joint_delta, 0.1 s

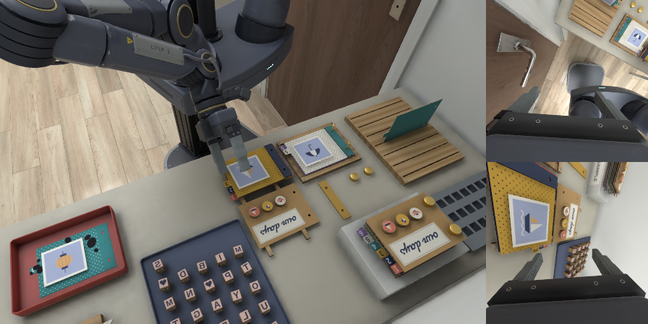R joints 64 45 54 151 -153 74 20, 382 -298 101, 73 -27 -62, 65 1 76, 98. L joints 3 -17 10 109 -17 90 7, 273 268 356, 0 0 -100, 0 -100 0, 110. Torso joints 501. Base. Camera 677 -570 668, -41 42 -81, 71 70 1

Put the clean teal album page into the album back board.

R281625406494487735447500 B500500500
